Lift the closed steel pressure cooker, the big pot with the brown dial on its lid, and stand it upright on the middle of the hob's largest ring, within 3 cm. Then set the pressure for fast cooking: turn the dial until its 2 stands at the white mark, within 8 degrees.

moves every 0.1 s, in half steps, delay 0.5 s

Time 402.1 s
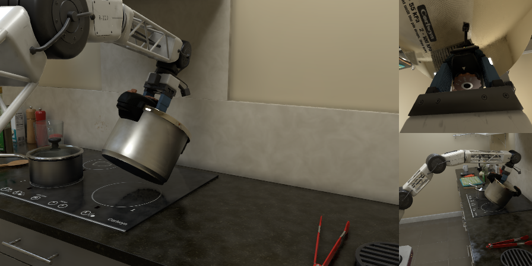C511 R464541535469589466578503437061e436485403

R471490462515500488500
R466494458516500484500
R463498453519500483500
R462502451520500484500
R461506453519500483500
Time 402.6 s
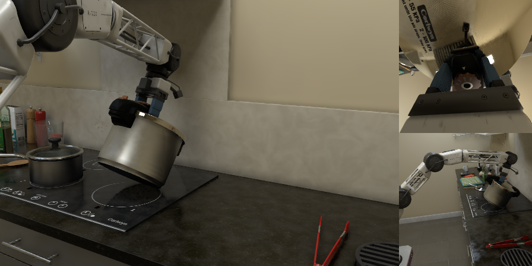C511 R459544534475592470578500437061e431481399

R463512455519500483500
R466514457518498485500
R471516462515498486500
R475518468513500488500
R481520476510500491500
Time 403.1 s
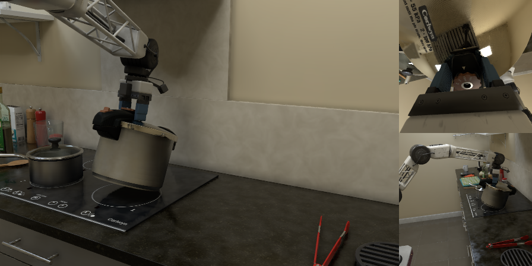C511 R450547523490599489577501437061e422465379

R487518483506500496500
R493510491503500499500
R499500496
hold
R501502498
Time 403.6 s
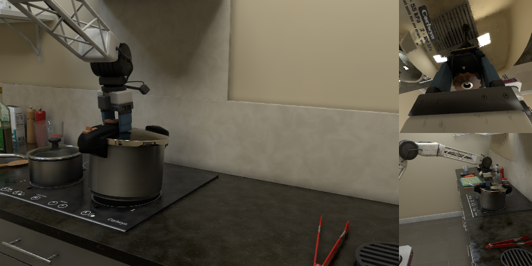C511 R442553513506600507578500437061e414455362

hold
hold
R500488500497500503500
hold
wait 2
R500488500497500503500
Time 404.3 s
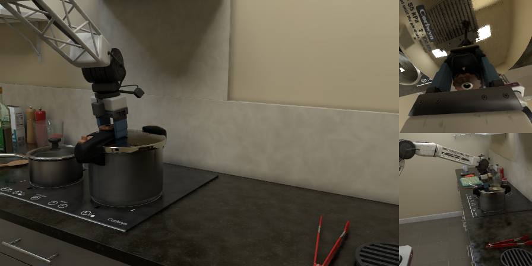C511 R440556511509599511578500437061e413454359

hold
hold
hold
R499488497
R498500499503500499517
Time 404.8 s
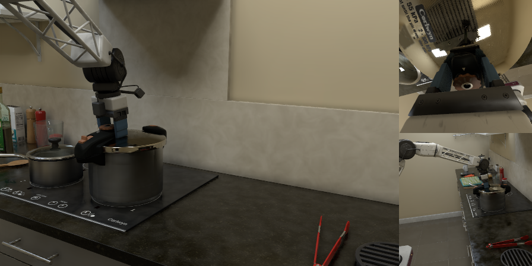C511 R440556511508599509578500437061e413455360

hold
hold
R501502498
hold
hold
R500502500501500498500
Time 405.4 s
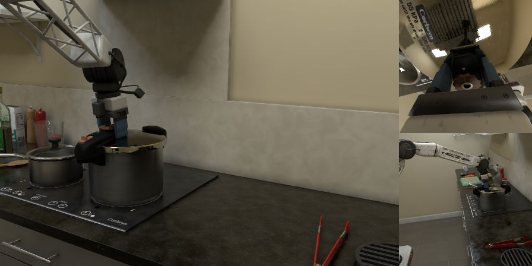C511 R440555511509599511578500437068e413454360

R500500500504500495500
R498488499509500493500
R497474497511498491500
R497466497515492488500
R497470497515484486500
